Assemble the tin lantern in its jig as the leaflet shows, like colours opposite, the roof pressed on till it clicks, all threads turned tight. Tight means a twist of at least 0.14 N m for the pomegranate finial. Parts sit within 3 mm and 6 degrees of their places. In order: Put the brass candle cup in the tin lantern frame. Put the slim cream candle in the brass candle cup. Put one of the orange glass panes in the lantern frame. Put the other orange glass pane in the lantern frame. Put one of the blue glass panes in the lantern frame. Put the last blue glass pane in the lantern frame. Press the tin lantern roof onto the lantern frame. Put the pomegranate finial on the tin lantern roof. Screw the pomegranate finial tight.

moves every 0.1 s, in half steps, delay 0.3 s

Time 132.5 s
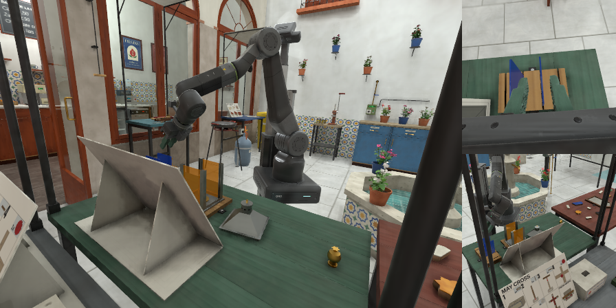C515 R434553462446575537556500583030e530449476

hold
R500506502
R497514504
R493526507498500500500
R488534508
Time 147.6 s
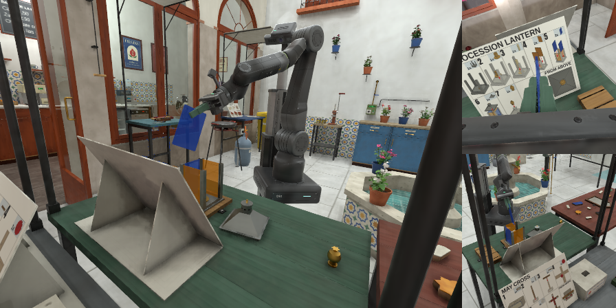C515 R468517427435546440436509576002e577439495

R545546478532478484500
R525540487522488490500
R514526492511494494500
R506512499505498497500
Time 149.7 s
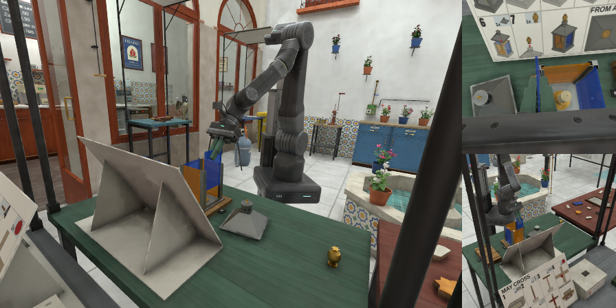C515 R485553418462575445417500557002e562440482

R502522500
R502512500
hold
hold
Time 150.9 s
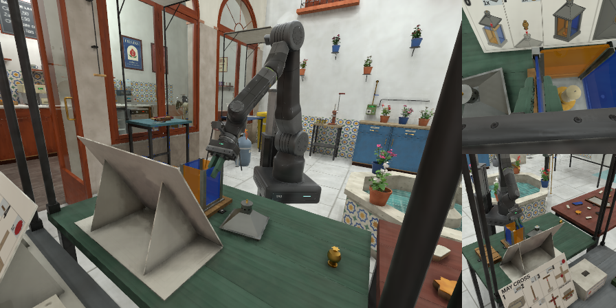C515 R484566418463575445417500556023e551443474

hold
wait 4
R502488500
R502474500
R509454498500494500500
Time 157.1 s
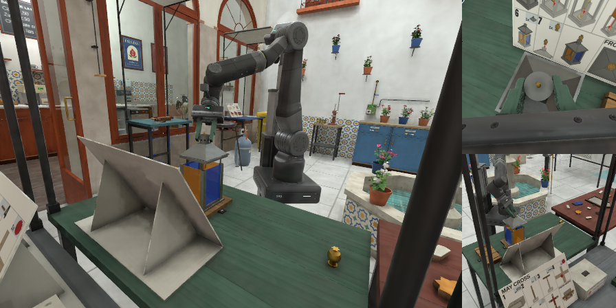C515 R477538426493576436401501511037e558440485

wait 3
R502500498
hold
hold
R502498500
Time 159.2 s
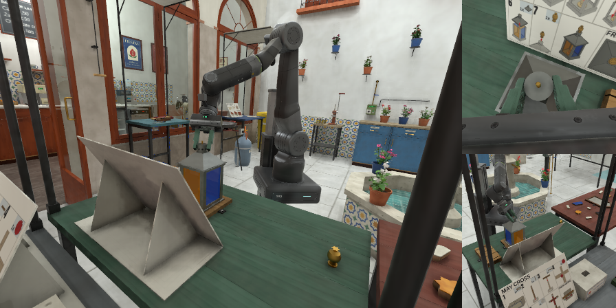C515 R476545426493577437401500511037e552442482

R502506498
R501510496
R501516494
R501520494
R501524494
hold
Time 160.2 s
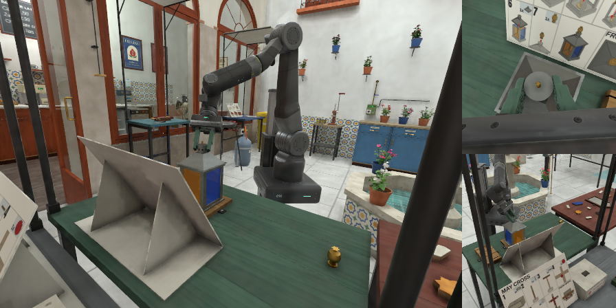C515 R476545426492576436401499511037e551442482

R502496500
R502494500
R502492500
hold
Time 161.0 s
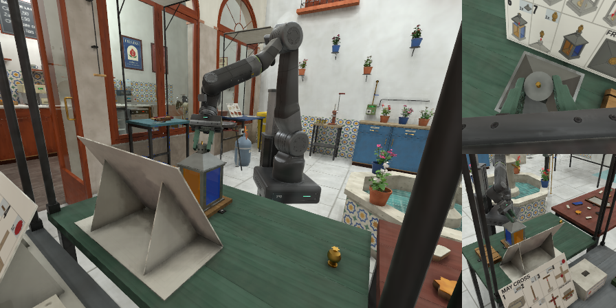C515 R476545426493577437401499511037e552442482

R502498500
hold
R502500502
hold
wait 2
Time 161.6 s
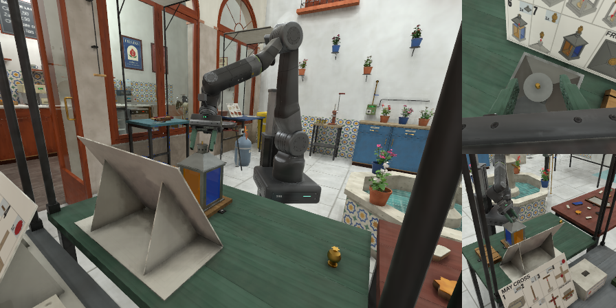C515 R476545426493577437401500511058e552442482

R504486499
R504468499
R512444492504494503500
R524428480507486505497
R548430463511474508500
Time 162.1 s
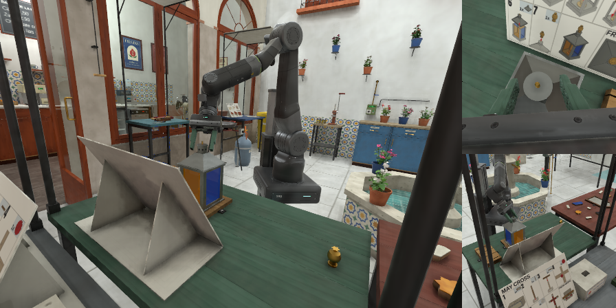C515 R476544426493577437401500511058e552442482

R570446446514466511500
R586472435514462511500
R595494429514462511500
R599512430516462511500
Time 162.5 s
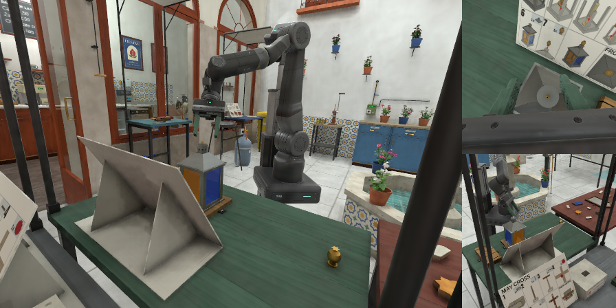C515 R481531422497580440400496500056e561440485

R599520430516460511500
R597528431516460511500
R597536433516462511500
R597540433514462511500
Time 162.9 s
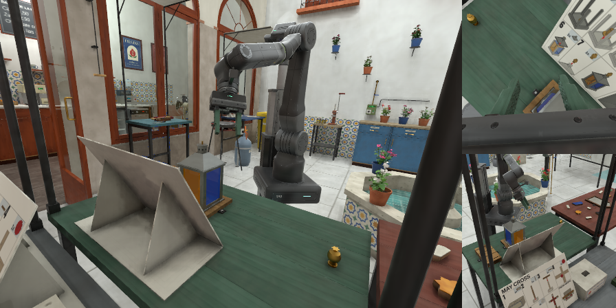C515 R501529407505587450405489471055e567439486

R594542435514462511500
R590544436516462511500
R590548436516462511500
R588552436514460511500
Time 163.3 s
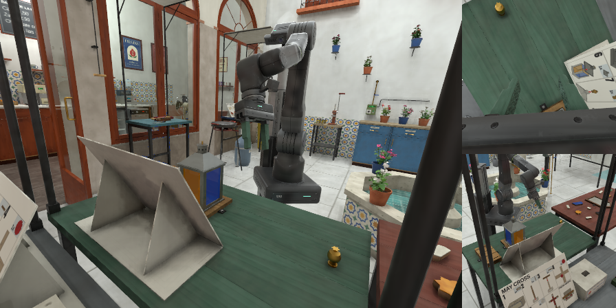C515 R522536392509593464419486443055e567440480

R586554437514460511500
R583558441516462511500
R581562442514462511500
R574570445514462511500
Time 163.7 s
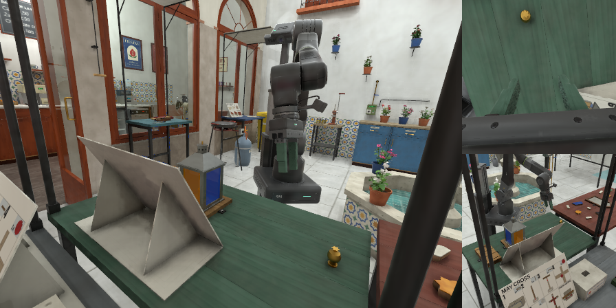C515 R541546378509597479440488421055e567443465

R564576451514464511500
R550574463511472508500
R535566476507480505500
R518544489504488503500
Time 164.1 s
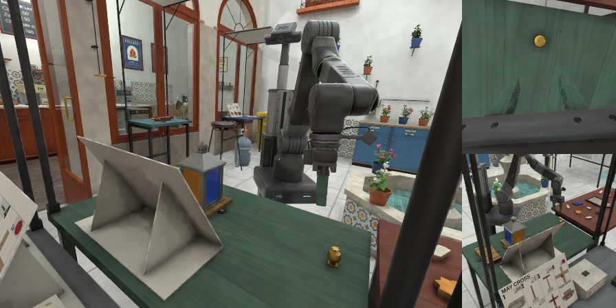C515 R559560365504600493467495406055e573450444

R507524495
R502508498
R502502500500500500500
hold
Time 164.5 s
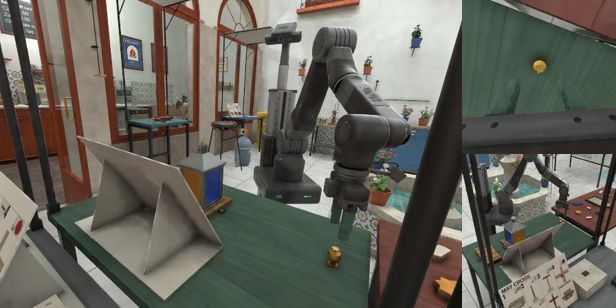C515 R567575359500600500483500401055e578458431

hold
hold
hold
R497498504
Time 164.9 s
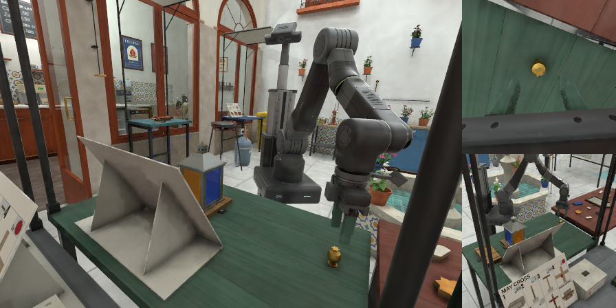C515 R567576358500600500483500401055e578459429

hold
hold
R500498502
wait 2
R500506502
R502516502
R502532502
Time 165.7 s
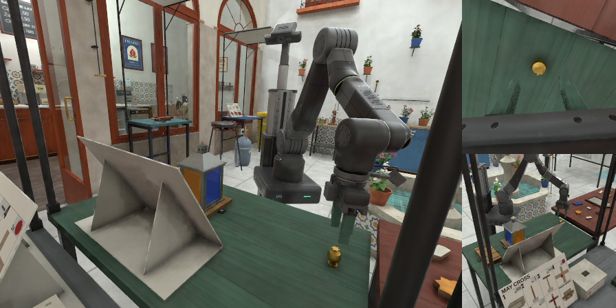C515 R567576358500600500483500401055e578459430

R502544502
R502550502
R502552502
R500544502
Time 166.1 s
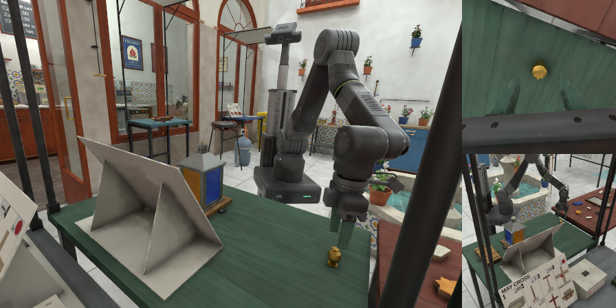C515 R567581358500600500483500401055e578460428

R500534502498500500460
R500522502498500500460
R500514502500500500460
R500506500500500500460
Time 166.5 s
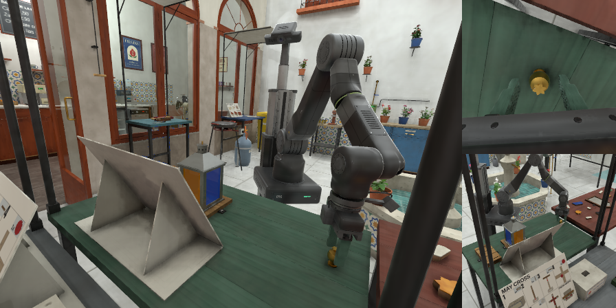C515 R567592358500600500483500401055e578465422

R500500502500500500468
hold
hold
hold
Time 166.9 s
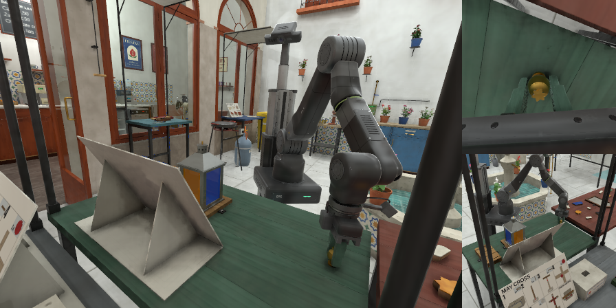C515 R567594358500600500483500401028e579467420

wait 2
R500492502
R500482502
R497458504498494500500
R492436509500486500500
R480416520500476500500
R466406530500466500500
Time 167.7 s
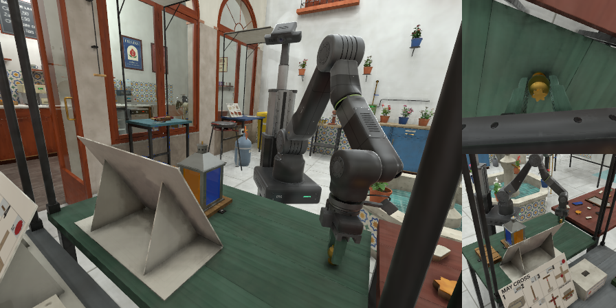C515 R567592359500600500484500401028e578466421

R449404543500460500500
R439412551502456500500
R432420556502454500500
R427426559502456500500
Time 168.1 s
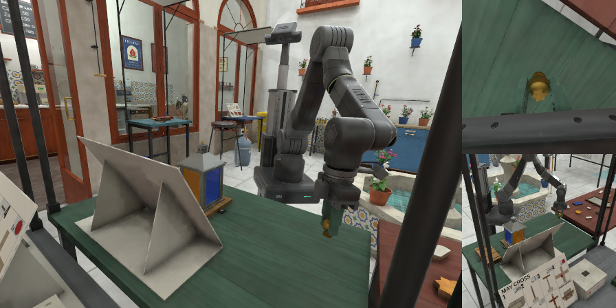C515 R562573363500600499505499400028e576457432

R423430562500456500500
R421432562500454502500
R420434564502454502500
R420438564502456502500
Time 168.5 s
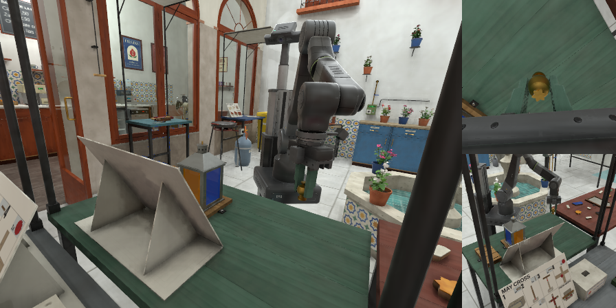C515 R546556375501600500538499407028e570448448

R418442564502456500500
R418444564502456500500
R416444565502456502500
R414446567500454502500
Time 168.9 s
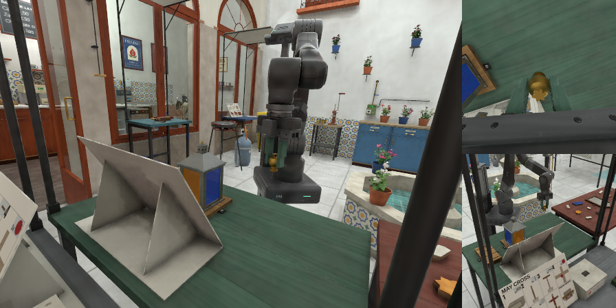C515 R529542389500600499567499425028e566443463

R412450566500454500500
R410456566502456500500
R407464568502456502500
R407474569502454502500
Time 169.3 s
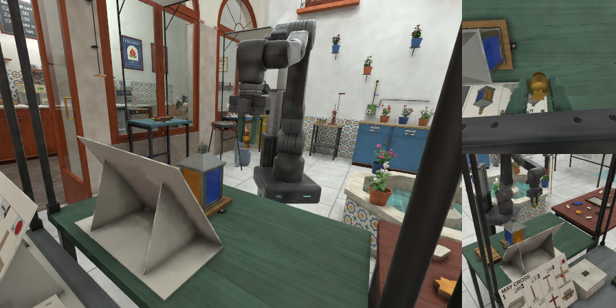C515 R511531403501600499588499452028e564441472

R409492568502456502500
R415512561502458502500
R431532550500466502500
R450542537500476500500
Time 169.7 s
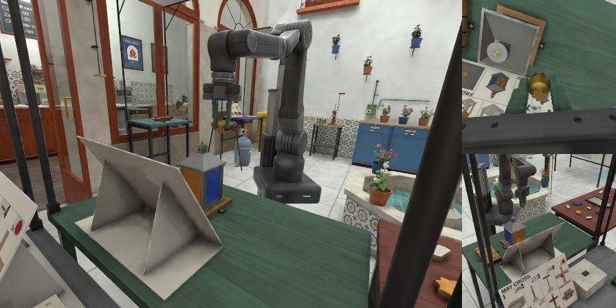C515 R491524418500600500599499484028e560441475

R471534521502488500500
R488522510502496502500
hold
hold
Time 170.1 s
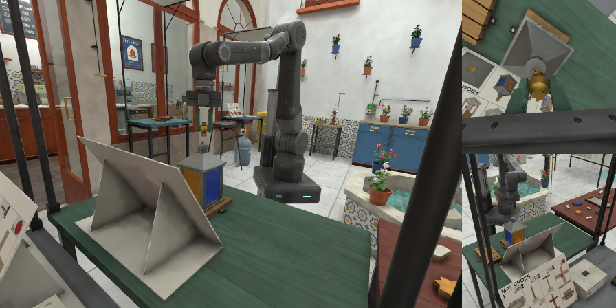C515 R477531428501600500600499507028e553443474

hold
hold
hold
hold
R504500499
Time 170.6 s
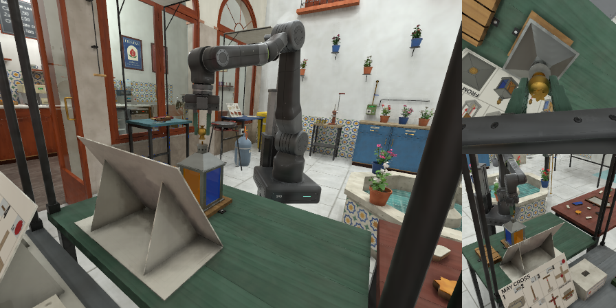C515 R476533428500600500600500508028e551443473

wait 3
R502500500
R502504500
R502508500
R504510501
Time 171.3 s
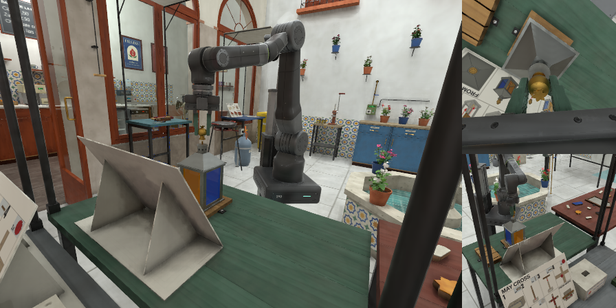C515 R476533428500600500600500508028e551443473

R504510501
R502510500
R502510500
hold
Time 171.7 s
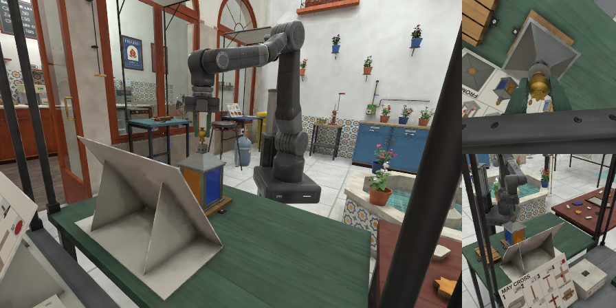C515 R476535428500600500600500508028e551443472

R502502500498500500500
hold
hold
R502502500500542500500
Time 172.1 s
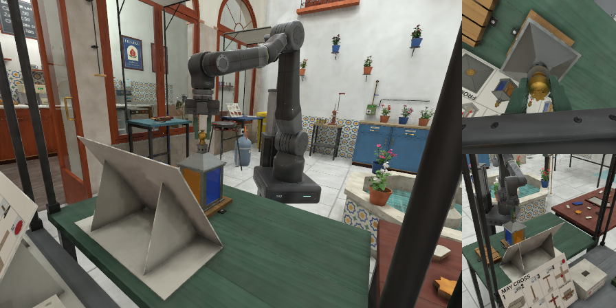C515 R476536428500600500600500508028e550443472

R502502500500584500500
R502502500500600500500
R502502500500602500500
R502502500500602500500
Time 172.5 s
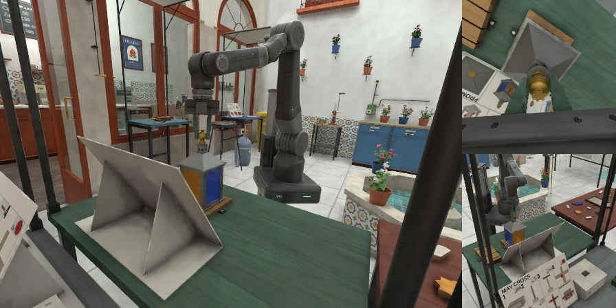C515 R476536428500600500600500495028e550443472

R502502500500602498500
R502502500500602498500
R502502500500604500500
R502502500500604500500
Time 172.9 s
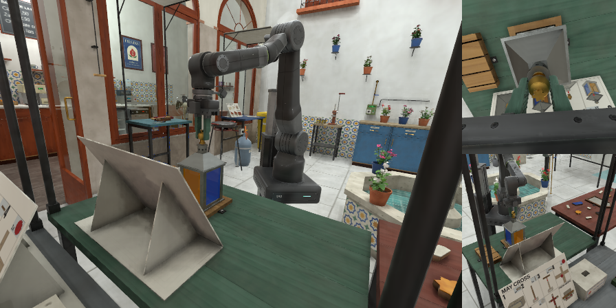C515 R476536428500600500570500428028e551443472

R502502500500602500500
R502502500500602500500
R502502500500602500500
R502502500500602500500
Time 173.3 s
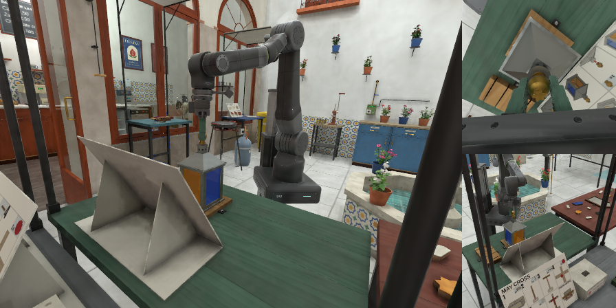C515 R476536428500600500500500400028e550443472

R502502500500602500500
R502502500500602500500
R502502502500604500500
R502502502500604500500
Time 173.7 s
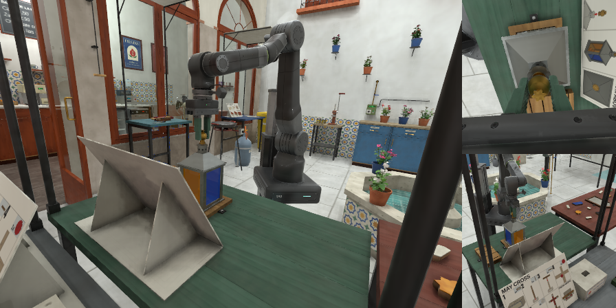C515 R476536428500600500431500427028e550443472

R502502500500602500500
R502502500500602500500
R502502500500596500500
R502502500500560500500
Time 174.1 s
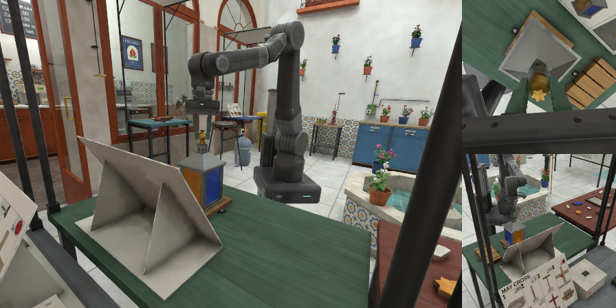C515 R476536428500600500400500495028e550443472

R502502500500522500500
hold
hold
R502502500500500500512
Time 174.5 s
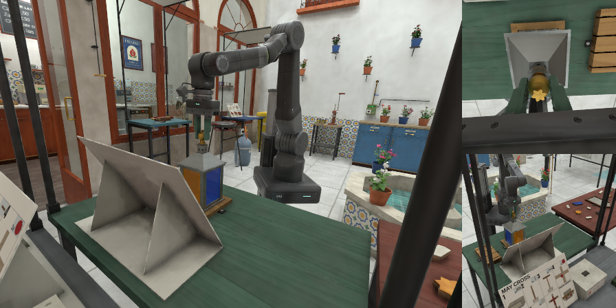C515 R476536428500600500416500555028e550443472

hold
hold
hold
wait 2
R504498503500492500500
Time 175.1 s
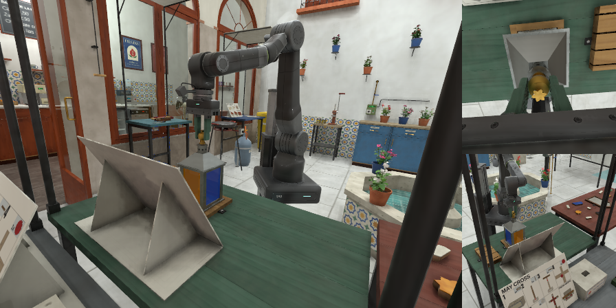C515 R476536428500600500417500556028e550443472

R504498503500456500500
R502500500500420500500
R502500500500402500500
R502498500500396500500
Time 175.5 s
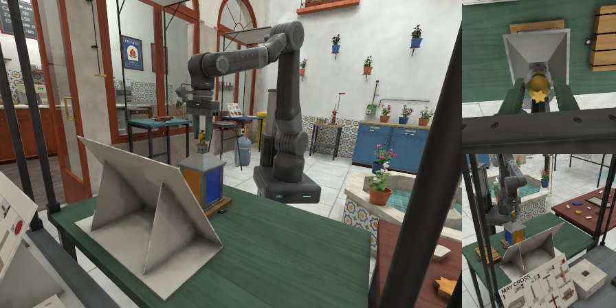C515 R476537428500600500416500554040e550443472

R502498500498396500500
R502498500498398500500
R502498500500398500500
R504498501500396500500
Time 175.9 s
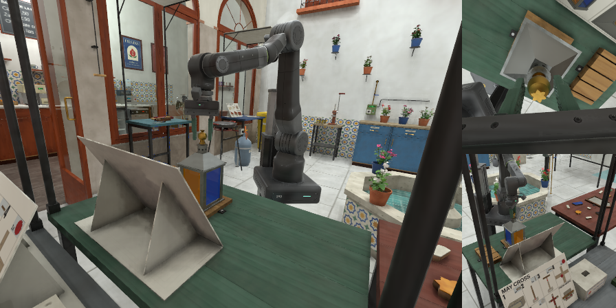C515 R476537428500600500401500489040e550443472

R504500501500396500500
R502500500500396502500
R502498500500398502500
R502498500500398500500
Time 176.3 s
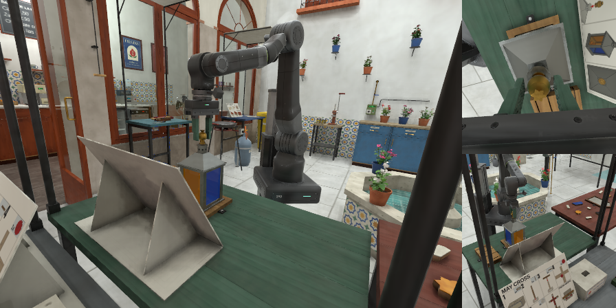C515 R476537428501600500437500423040e550443472

R502498500500396500500
R502498500500396500500
R504498503500398500500
R502500500500398500500
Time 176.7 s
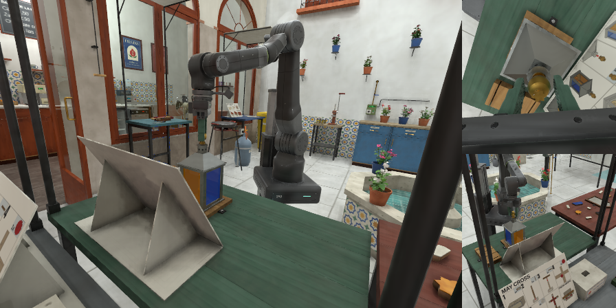C515 R476537428500600500509500400040e550443472

R502500500500396500500
R502498500500396502500
R502498500500398502500
R504498501500398500500
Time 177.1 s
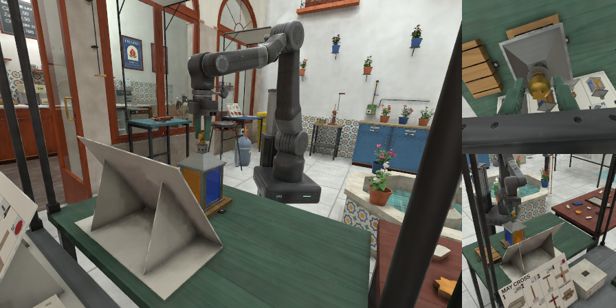C515 R476537428500600500577499436040e550443472

R502498500500396500500
R502498500500396500500
R502498500500398500500
R502500500500398500500
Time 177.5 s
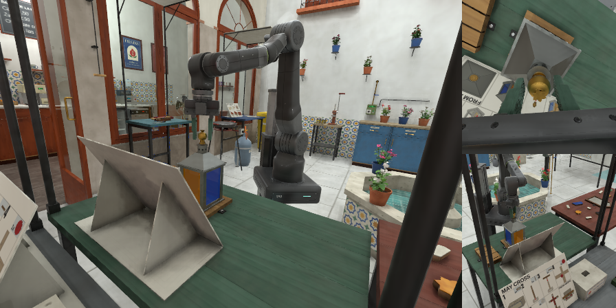C515 R476537428500600500600500508040e550443472

R502500500498396502500
R502498500498396502500
R504498503500398500500
R502498502500404500460
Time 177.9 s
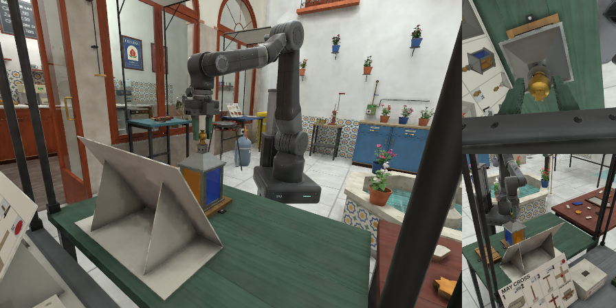C515 R476537428501600500565500576040e550443472

R502500500500440500500
hold
R502498500500496502500
R502498500
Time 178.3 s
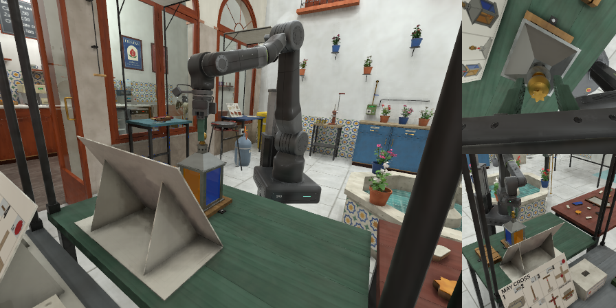C515 R476537428501600500495500600040e550443472

R502498500500500500500
R502498500500508500500
R502498500500544500500
R502498500500582500500
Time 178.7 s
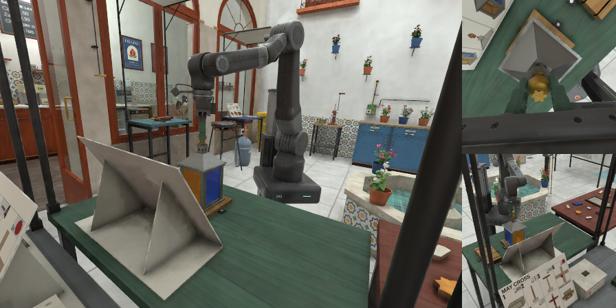C515 R476537428500600500485500599029e550443472

R502498500500600500500
R502498500500602500500
R502498500500604500500
R502498500500604500500
